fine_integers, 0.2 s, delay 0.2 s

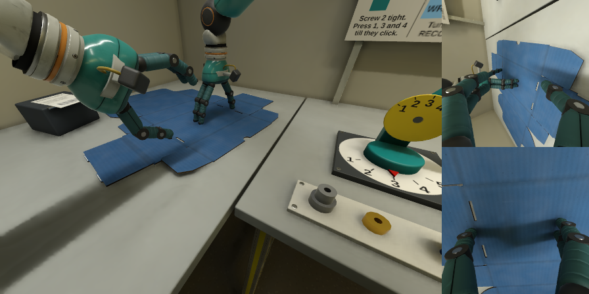R 526 -412 836, 1 0 -100, 0 100 0, 126, tips 0 -75 145, 12 74 146, -12 74 147. L 429 -215 933, 7 -81 -58, -5 58 -82, 87, tips 0 53 146, 12 -52 147, -12 -52 147. Base. Head -46 35. Camera 168 -63 1043, 57 -59 -57, -72 -70 0
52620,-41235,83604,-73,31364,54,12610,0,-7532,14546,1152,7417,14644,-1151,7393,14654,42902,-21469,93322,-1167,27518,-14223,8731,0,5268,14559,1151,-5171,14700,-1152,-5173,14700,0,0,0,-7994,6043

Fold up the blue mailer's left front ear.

52162,-41344,82106,-57,31531,-19,11775,0,-6495,14919,1151,6704,14919,-1152,6755,14837,43025,-17665,88311,-1166,27553,-14235,8794,0,5307,14570,1152,-5204,14698,-1151,-5204,14698,-3,-1,1,-7990,6042
